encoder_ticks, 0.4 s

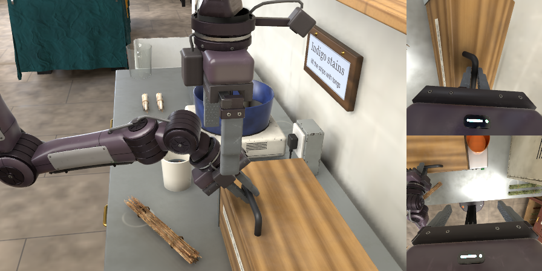R joints 142 15 -126 88 -75 50 154, 503 -97 487, 0 0 -100, 0 -100 0, 110. L joints 11 10 -16 101 0 -69 108, 622 166 204, 66 0 -75, 75 0 66, 14. Torso joints 932. Camera 408 -570 749, 14 87 -47, 99 -15 1
3666,2217,615,3049,1198,2619,3795,110,2177,2157,1868,3193,2048,1265,3280,14,932

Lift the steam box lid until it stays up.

3665,2216,615,3047,1198,2620,3794,110,2234,2129,1891,3197,2036,1202,3263,10,932
